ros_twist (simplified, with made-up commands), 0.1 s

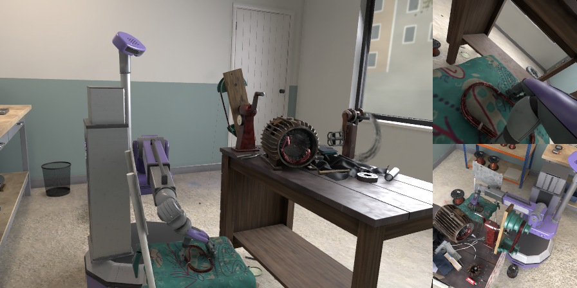R 68 -639 490, 0 0 -100, 100 0 0, 93, tips 15 -10 122, 21 103 119, 4 105 123, -13 105 119, -28 101 98. Camera -339 -1652 1130, 41 89 -19, 91 -42 3

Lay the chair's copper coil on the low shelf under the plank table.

twist: {linear: {x: 0.000, y: 0.000, z: 0.000}, angular: {x: 0.00, y: 0.00, z: 0.00}}
gripper: {position: 0.086}
thumb: {thumb_x: 0.000, thumb_y: 0.036, thumb_z: 0.000}
index: {index_x: 0.000, index_y: -0.032, index_z: 0.011}
middle: {middle_x: 0.000, middle_y: -0.031, middle_z: 0.000}
ring: {ring_x: 0.000, ring_y: -0.038, ring_z: 0.000}
little: {little_x: 0.000, little_y: -0.027, little_z: 0.016}
